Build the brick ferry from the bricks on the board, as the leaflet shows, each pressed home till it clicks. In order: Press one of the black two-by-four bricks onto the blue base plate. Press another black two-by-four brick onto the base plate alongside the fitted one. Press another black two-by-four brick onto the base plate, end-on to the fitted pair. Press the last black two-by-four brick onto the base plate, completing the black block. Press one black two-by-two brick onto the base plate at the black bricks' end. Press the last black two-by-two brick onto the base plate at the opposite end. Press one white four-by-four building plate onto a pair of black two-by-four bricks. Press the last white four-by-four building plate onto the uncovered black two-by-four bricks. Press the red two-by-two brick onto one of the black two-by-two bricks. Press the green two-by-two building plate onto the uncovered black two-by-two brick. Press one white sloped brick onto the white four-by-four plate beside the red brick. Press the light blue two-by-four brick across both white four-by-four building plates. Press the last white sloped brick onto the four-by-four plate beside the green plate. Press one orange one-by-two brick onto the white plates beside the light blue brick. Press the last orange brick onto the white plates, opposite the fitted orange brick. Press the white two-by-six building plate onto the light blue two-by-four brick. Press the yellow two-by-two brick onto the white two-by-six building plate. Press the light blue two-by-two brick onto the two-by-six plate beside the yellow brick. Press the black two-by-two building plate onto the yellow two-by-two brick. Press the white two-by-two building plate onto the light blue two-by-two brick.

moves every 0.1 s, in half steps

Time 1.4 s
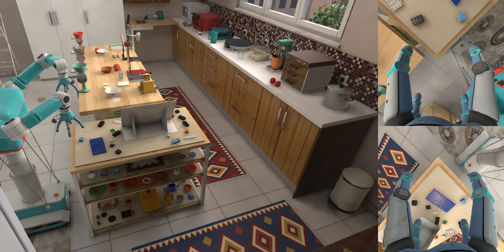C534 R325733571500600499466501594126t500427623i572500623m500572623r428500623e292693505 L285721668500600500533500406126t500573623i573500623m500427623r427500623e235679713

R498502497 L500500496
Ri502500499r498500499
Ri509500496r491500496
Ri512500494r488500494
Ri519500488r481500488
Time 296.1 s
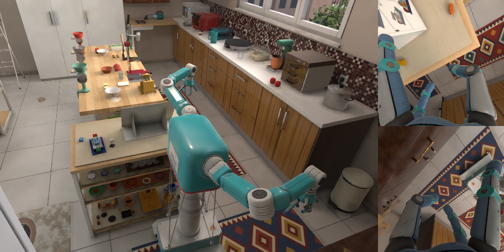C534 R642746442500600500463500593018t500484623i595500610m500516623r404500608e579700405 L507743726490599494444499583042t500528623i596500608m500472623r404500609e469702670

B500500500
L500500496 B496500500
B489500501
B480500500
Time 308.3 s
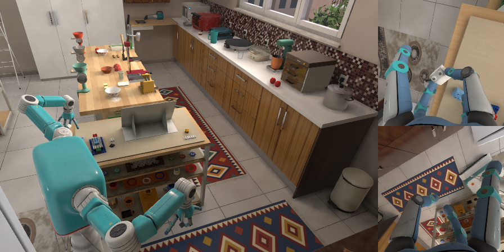C534 R505746419500600499436500577018t500484623i595500610m500516623r404500608e453697366 L288774640478597505521499598025t500518622i575500622m500480622r424500622e266696576

L585498451500534500500e503504510
L584500449500534500500e510502517
L584500449499532498500e516504523
L584498449499532498500e520504530
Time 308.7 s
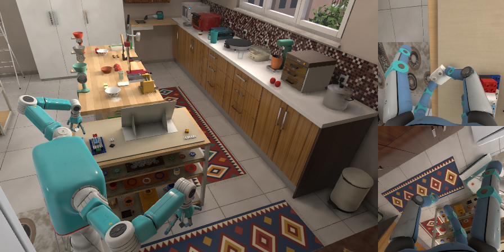C534 R505746419500600499436500577018t500484623i595500610m500516623r404500608e453696365 L307774629480597511545499589025t500518622i575500622m500480622r424500622e266696576

L584498449498534501500e525504539
L584498449500534500500e529508546
L584500449500534500500
L584498449500534500500
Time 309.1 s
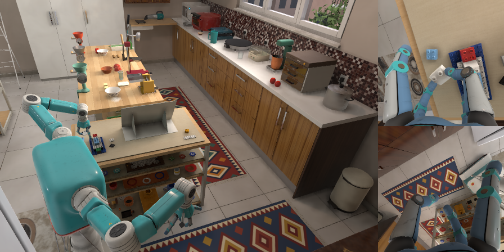C534 R505746419500600499436500577018t500484623i595500610m500516623r404500608e453696365 L325774617483597516567500575025t500518622i575500622m500480622r424500622e270697582

L584498449500534500500
L582498450499534498500
L575498454499534498500
L563502461500532500500
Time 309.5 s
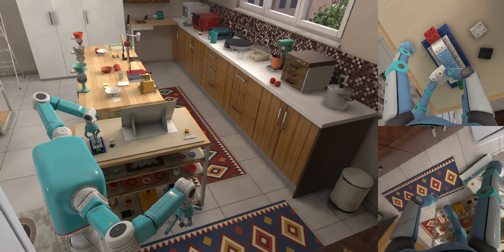C534 R505746419500600499436500577018t500484623i595500610m500516623r404500608e453696365 L343774607488597519583500555025t500518622i575500622m500480622r424500622e279699593

L544516472500524500500
L527528482500516500500
L511522491499508498500
hold
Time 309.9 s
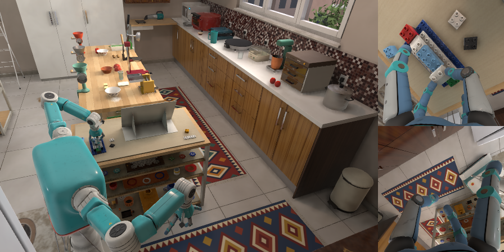C534 R505746419500600499436500577018t500484623i595500610m500516623r404500608e453696365 L350779602490597521590500543025t500518622i575500622m500480622r424500622e286701599

L496498500500500500500
hold
L497498499
hold
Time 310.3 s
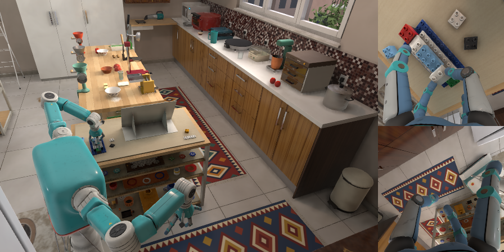C534 R505746419500600499436500577018t500484623i595500610m500516623r404500608e453696365 L350779602490597521590500543025t500518622i575500622m500480622r424500622e286701599

hold
hold
hold
hold
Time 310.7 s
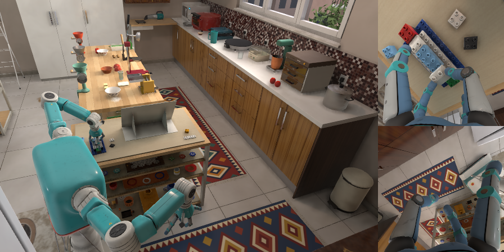C534 R505746419500600499436500577018t500484623i595500610m500516623r404500608e453696365 L350779602490597521590500543025t500518622i575500622m500480622r424500622e286701599

hold
hold
Le511510512
hold
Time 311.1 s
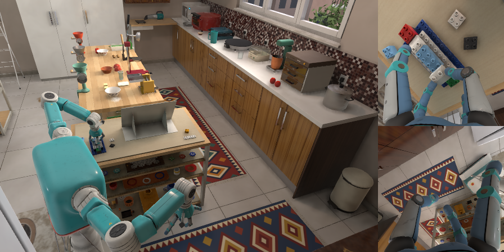C534 R505746419500600499436500577018t500484623i595500610m500516623r404500608e453696365 L350779602490597521590500543025t500518622i575500622m500480622r424500622e286701599

hold
hold
Le511506512
Le511508512
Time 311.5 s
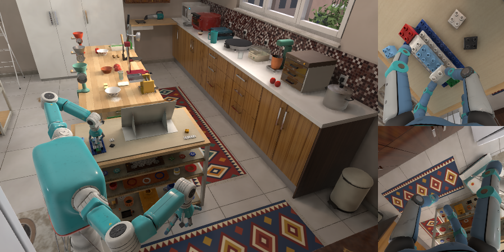C534 R505746419500600499436500577018t500484623i595500610m500516623r404500608e453696365 L350779602490597521590500543025t500518622i575500622m500480622r424500622e286701599

Le510510513
Le509512511
Le509514511
Le504524511
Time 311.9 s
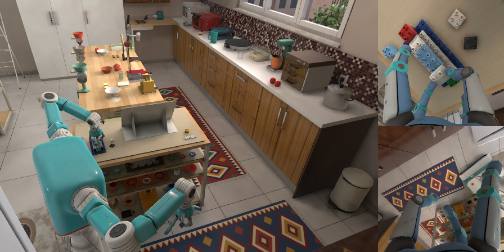C534 R505746419500600499436500577018t500484623i595500610m500516623r404500608e453697365 L350779602490597521590500543025t500518622i575500622m500480622r424500622e286701599

L496498500e500530512
L493498500e499530510
L491496496e498526508
L490496490e498524508
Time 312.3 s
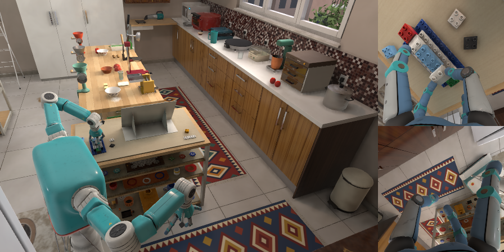C534 R505746419500600499436500577018t500484623i595500610m500516623r404500608e453696365 L350779602490597521590500543025t500518622i575500622m500480622r424500622e286701598

L491502489501502497500e496536509
L492512491e496546514
L491522496
L493524500502500499500
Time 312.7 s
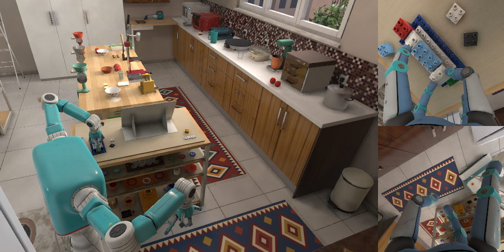C534 R505746419500600499436500577018t500484623i595500610m500516623r404500608e453696365 L350782600491597521591499542025t500518622i575500622m500480622r424500622e286705600

L491520501
L492512502
L494504501
hold
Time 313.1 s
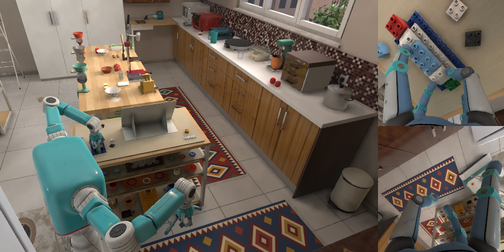C534 R505746419500600499436500577018t500484623i595500610m500516623r404500608e453696365 L350786600491597521590499543025t500518622i575500622m500480622r424500622e285710601

hold
hold
hold
L491496501
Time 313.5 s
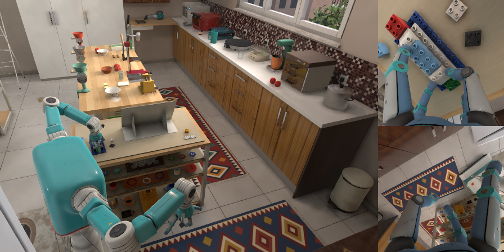C534 R505746419500600499436500577018t500484623i595500610m500516623r404500608e453696365 L350786600491597521590499543025t500518622i575500622m500480622r424500622e285710601

L487494501
hold
L491494501
hold
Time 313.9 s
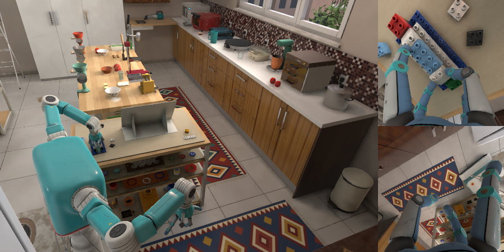C534 R505746419500600499436500577018t500484623i595500610m500516623r404500608e453696365 L349785600491597521590499543025t500518622i575500622m500480622r424500622e286707600

hold
L496496500500502500500
L498498501
hold
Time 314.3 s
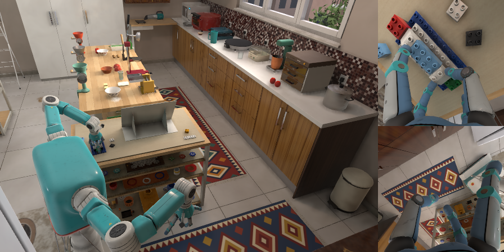C534 R505746419500600499436500577018t500484623i595500610m500516623r404500608e453696365 L349785600491597521591499542025t500518622i575500622m500480622r424500622e285709600

hold
hold
hold
L491498501
L493502500
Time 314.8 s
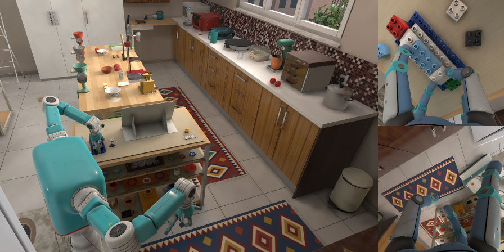C534 R505746419500600499436500577018t500484623i595500610m500516623r404500608e453696365 L349786600491597521591500542025t500518622i575500622m500480622r424500622e285709601

L493506500
L493510500
L493514500500500500500
L494512501
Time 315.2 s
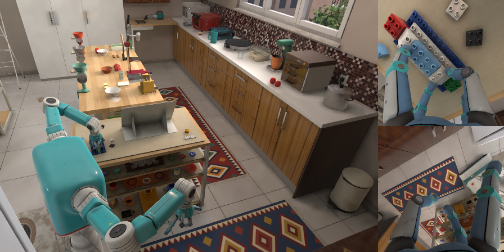C534 R505746419500600500436500577018t500484623i595500610m500516623r404500608e453696365 L350787600491597522591499542025t500518622i575500622m500480622r424500622e285712601

hold
hold
L493504500t500489495m500518492
L493500500t500501500m500501500
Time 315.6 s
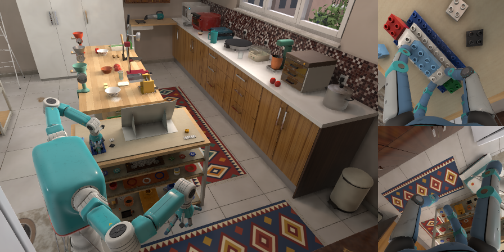C534 R505746419500600499436500577018t500484623i595500610m500516623r404500608e453696365 L350787600491597522591499542025t500518622i575500622m500480622r424500622e285712601

L493496500t500501500m500499500
L493492500t500502500m500498500
L493488500t500502500m500498500
L491480501
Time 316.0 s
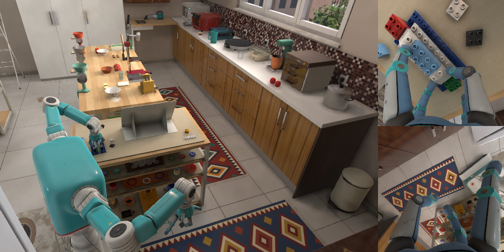C534 R505746419500600499436500577018t500484623i595500610m500516623r404500608e453696365 L349786600491597522591500542031t500521622i575500622m500477622r424500622e285710601

L489468504500492500500
L485456511500484500500t500504500i509500496m500497500r491500495
L480442521500474500500t500505500i512500494m500496500r488500493
L475430528500466500500t500505501i514500492r486500491
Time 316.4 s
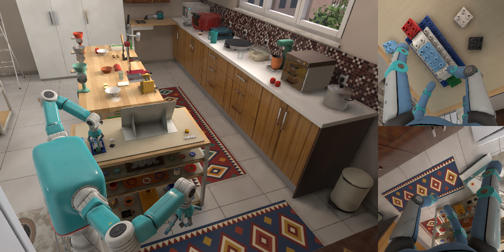C534 R505746419500600499436500577018t500484623i595500610m500516623r404500608e453696365 L348778603487597520585500552037t500525622i582500619m500474622r418500619e288693595

R494498494 L472424532500464500500i513500491r489500492
L470426536497464499500m500499501r491500494
L468428540497462499500i506500495r494500496
L468430540498462501500i503500497r496500497
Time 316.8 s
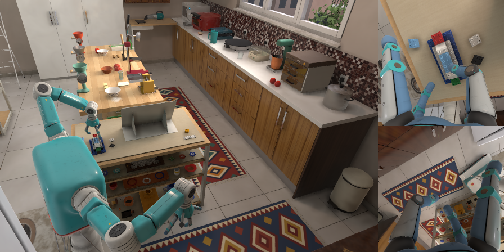C534 R505746419500600499436500577018t500484623i595500610m500516623r404500608e453696365 L343763611483597515567501574042t500528623i594500611m500472623r406500610e288677583

L468446540498464501500i502500498r498500498
L468466540498464501500i503500497
L468484540500462500500i502500498r498500498
L468494540500462500500
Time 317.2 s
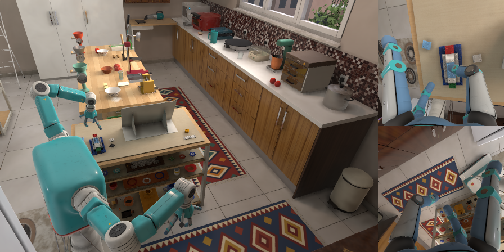C534 R505746419500600499436500577018t500484623i595500610m500516623r404500608e453696365 L337755620479597508544502590042t500528623i594500611m500472623r406500611e288674580

L468498540498462501500i502500498
L468500537498462501500i502500498
L469500539500464500500
L467498538500464500500
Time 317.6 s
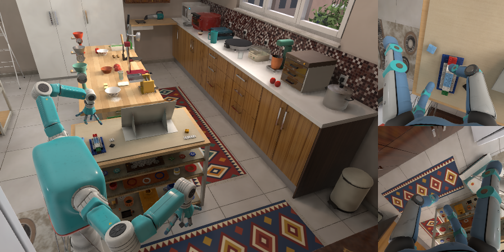C534 R505746419500600499436500577018t500484623i595500610m500516623r404500608e453696365 L331755629478597501517503599042t500528623i592500612m500472623r405500610e289677583

L467498538498462501500i502500498
L468498537498462501500
L468500537499464498500i504500496
L468498537500464500500
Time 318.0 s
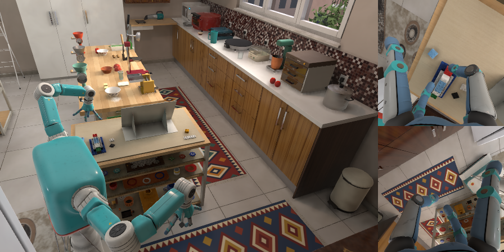C534 R505746419500600499436500577018t500484623i595500610m500516623r404500608e453696365 L325755638479597493488504599042t500528623i592500613m500472623r405500610e289680587

L467498535500462500500
L467498535499462498500
L466498533497464499500
L468500532498464501500
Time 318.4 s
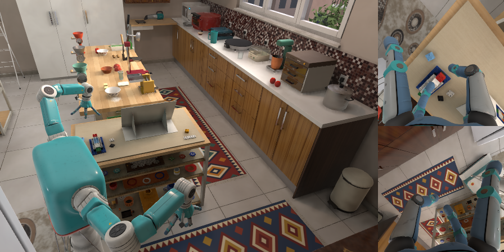C534 R505746419500600499436500577018t500484623i595500610m500516623r404500608e453696365 L320755646482597487461505592042t500528623i592500612m500472623r405500610e289687592

L468500528498462501500e484580537
L468500521499464498500e479592535
L474500511500472500500e481584527
L479500500500480500500e489558518
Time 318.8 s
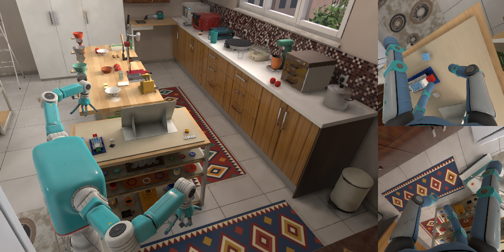C534 R505746419500600499436500577018t500484623i595500610m500516623r404500608e453696365 L315755654486597481439506579042t500528623i592500612m500472623r405500610e286702599

Le499528510
hold
hold
hold
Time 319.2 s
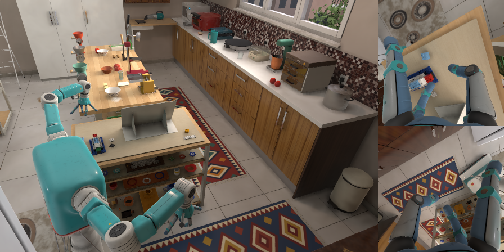C534 R505746419500600499436500577018t500484623i595500610m500516623r404500608e453696365 L315755654487597481436506576042t500528623i592500612m500472623r405500610e286703599

hold
hold
L492500486
hold
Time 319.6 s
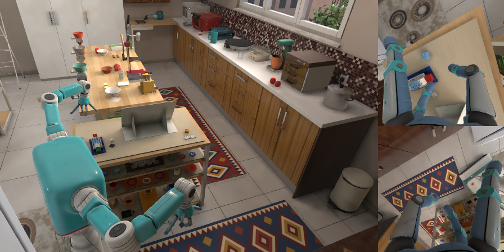C534 R505746419500600499436500577018t500484623i595500610m500516623r404500608e453696365 L315755654487597481436506577042t500528623i592500612m500472623r405500610e286702599

L492498486
hold
hold
B501500499
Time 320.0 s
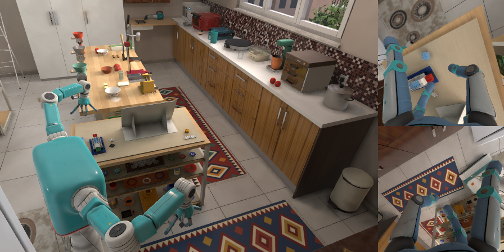C534 R505746419500600499436500577018t500484623i595500610m500516623r404500608e453696365 L315755654487597481436506577042t500528623i592500612m500472623r405500610e286701598

B508500495
B520500485
B534499472
R498500497 L496502493 B545497461
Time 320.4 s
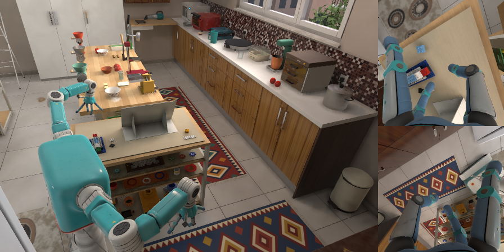C534 R509746421500600499438500578018t500484623i595500610m500516623r404500608e456696368 L326755660486597481438506578042t500528623i592500612m500472623r405500610e296701605

R493498492 L493500488 B557495452
B566491442
L541496504 B559494458
R507498517 L509510520500500500500 B553499473
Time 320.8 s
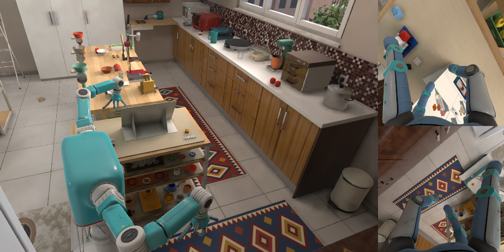C534 R523747412499600500449499586018t500485623i595500610m500516623r404500608e466700368 L374754673483597484449505586042t500528623i592500612m500472623r405500610e336706627

B544499467
B531499470
L507490496 B516501478
R487490494 L483494494
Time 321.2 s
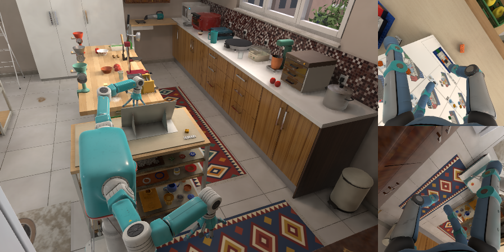C534 R528745408500600499457501590018t500485623i595500610m500516623r404500608e466700368 L405756683483597485458506591042t500528623i592500612m500472623r405500610e362706638

hold
R506508490
L508500498
hold
